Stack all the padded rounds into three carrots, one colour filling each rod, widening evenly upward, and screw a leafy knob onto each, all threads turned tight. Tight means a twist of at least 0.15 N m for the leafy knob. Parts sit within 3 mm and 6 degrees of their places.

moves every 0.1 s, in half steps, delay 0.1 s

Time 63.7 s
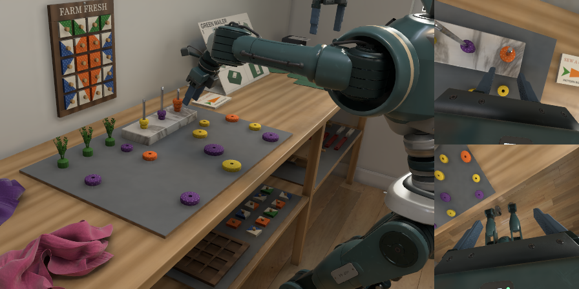C525 R587560586501600500573500568110e659516605 L488623586462590520547501588049e514556503

L553546480
L529538490
L512524495
hold
hold
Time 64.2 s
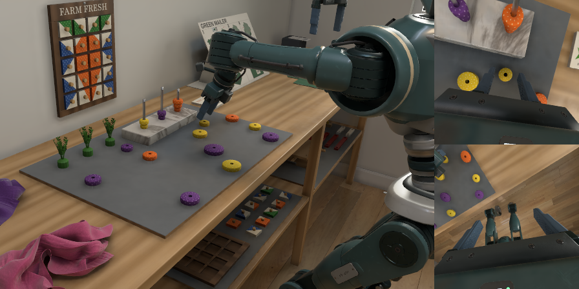C525 R587560586501600500573500568110e659516605 L498632583462590519547501588049e512559501

L500500500
L500502500
L500516500
L500530500
L500532500
L500522502
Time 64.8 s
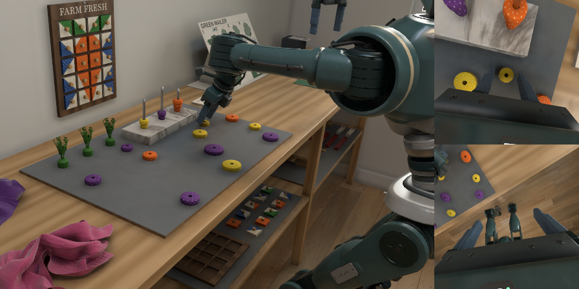C525 R587560586501600500573500568110e659516605 L498636582462591519547501588049e513561501

L502512500
hold
L500500500
L498500500500500500460
L500500500500500500460
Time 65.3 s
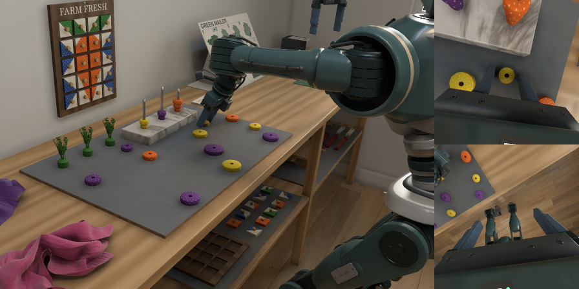C525 R587560586501600500573500568110e659516605 L498638583462590519547501588049e513563502

L500500500500500500460
L500500500500500500464
hold
hold
L500494500
L498472498
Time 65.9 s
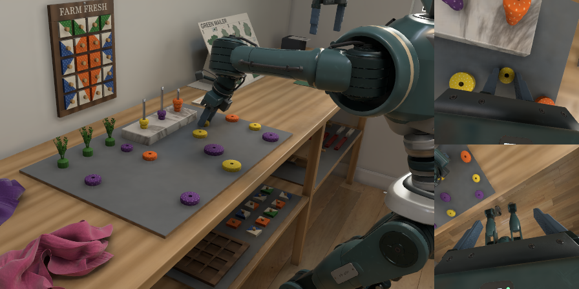C525 R587560586501600500573500568110e659516605 L498638582462590519547501588033e513563502

L492444495
L477422484
L458410471
L441416460e476454448
L432426453e478460443
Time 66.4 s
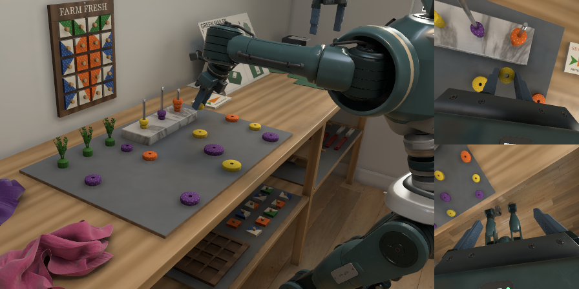C525 R587560586501600500573500568110e659516605 L492620578462590520547501588033e509555496

L426434449e482466443
L420440446
L418450444
L414456440
L411472438
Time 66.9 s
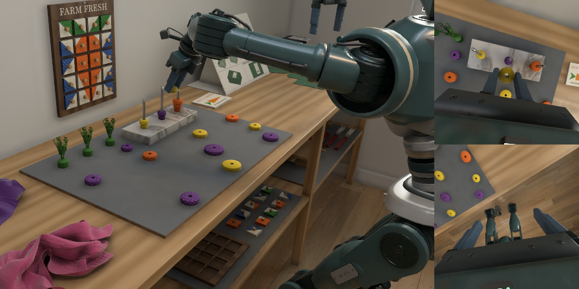C525 R587560586501600500573500568110e659516605 L471604563463591519547501588033e505547481

L414484442
L437506456
L462522473
L483520489
hold
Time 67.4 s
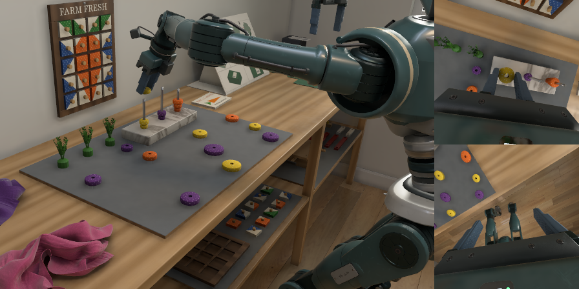C525 R587560586501600500573500568110e659516605 L454604551463591519547501588033e503549472

L500500500
hold
L500500500
L500508500
L502516500
L502520500
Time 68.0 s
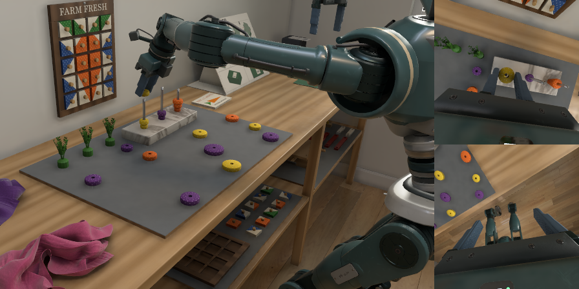C525 R587560586501600500573500568110e659516605 L454606551462591519547501588033e502549471

L500518500
L500522500
L500530500
L500540500
L500546500
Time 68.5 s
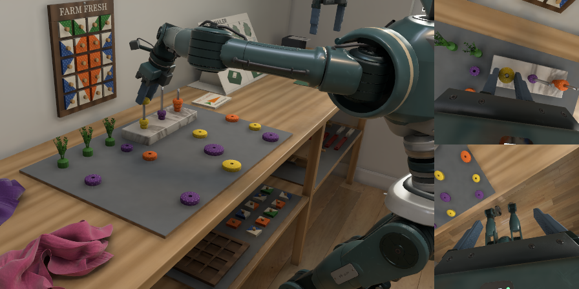C525 R587560586501600500573500568110e659516605 L454612551462591519547501588033e502552472

L500550500
L500546502e501514508
L500534500e500508506
L500518500
L500510500
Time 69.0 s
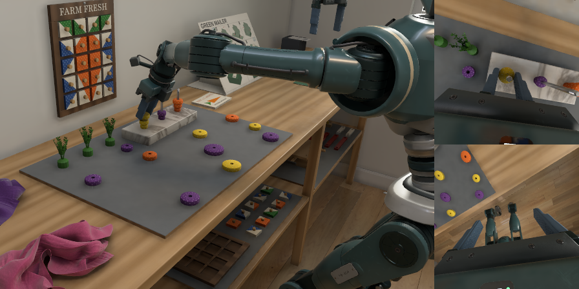C525 R587560586501600500573500568110e659516605 L454623551462591519547501588033e502556473

L500502500
hold
hold
L500500500500500500513
hold
hold
